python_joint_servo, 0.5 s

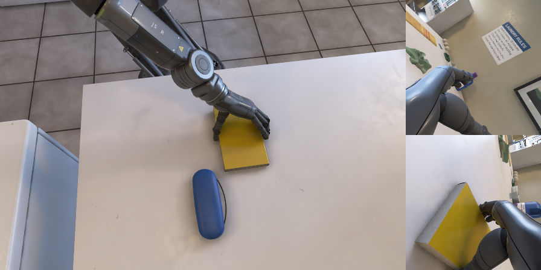R joints -40 129 10 102 25 -7 53, 556 -392 12, 37 -35 -86, 70 71 2, 96, tips 14 -14 121, 20 114 120, 4 109 124, -13 108 121, -28 103 103. L joints 83 13 -51 126 7 -87 152, 466 -63 416, 50 -85 16, -87 -50 5, 96, tips 15 12 123, 21 -106 124, 4 -106 125, -13 -107 122, -28 -104 102. Torso joints 237. Camera 650 -682 639, -25 33 -91, 80 60 0
right.servo_j([-0.696, 2.254, 0.179, 1.783, 0.436, -0.129, 0.922])
right.gripper.move(0.096)
right.move_thumb(0.014, -0.014, 0.121)
right.move_index(0.020, 0.114, 0.120)
right.move_middle(0.004, 0.109, 0.124)
right.move_ring(-0.013, 0.108, 0.121)
right.move_little(-0.028, 0.103, 0.103)
left.servo_j([1.443, 0.220, -0.891, 2.206, 0.123, -1.525, 2.644])
left.gripper.move(0.096)
left.move_thumb(0.015, 0.012, 0.123)
left.move_index(0.021, -0.106, 0.124)
left.move_middle(0.004, -0.106, 0.125)
left.move_ring(-0.013, -0.107, 0.122)
left.move_little(-0.028, -0.104, 0.102)
torso.move(0.237)

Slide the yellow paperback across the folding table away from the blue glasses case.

right.servo_j([-0.388, 2.094, -0.107, 2.010, 0.309, -0.180, 0.897])
right.gripper.move(0.095)
right.move_thumb(0.016, -0.004, 0.123)
right.move_index(0.020, 0.098, 0.126)
right.move_middle(0.004, 0.104, 0.124)
right.move_ring(-0.013, 0.105, 0.122)
left.servo_j([1.443, 0.219, -0.892, 2.204, 0.123, -1.524, 2.644])
